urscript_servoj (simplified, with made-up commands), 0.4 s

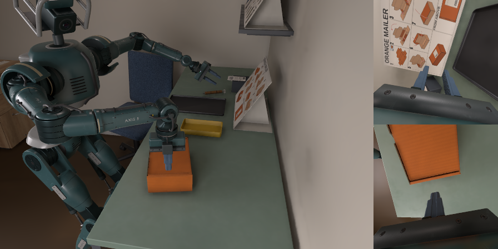R joints 92 37 -94 79 92 -87 -69, 545 -210 923, 0 0 -100, 93 36 0, 0. L joints 96 88 -118 79 119 -9 -115, 531 627 918, 86 9 -50, -49 -7 -87, 35. Torso joints 360. Base. Camera 823 -901 1506, -26 83 -50, 96 30 0
right: servoj([1.6066, 0.6415, -1.6414, 1.3863, 1.6075, -1.5257, -1.1986])
right: rq_move(255)
left: servoj([1.6774, 1.5357, -2.0583, 1.3724, 2.0707, -0.1606, -2.0070])
left: rq_move(174)
set_torso([0.360])
set_base([0.000, 0.000, 0.0000])

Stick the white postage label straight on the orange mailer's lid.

right: servoj([1.6068, 0.6426, -1.6410, 1.3880, 1.6076, -1.5259, -1.1980])
left: servoj([1.5356, 1.4700, -1.9263, 1.1906, 2.5479, -0.2381, -2.4819])
set_base([0.000, 0.000, 0.0001])
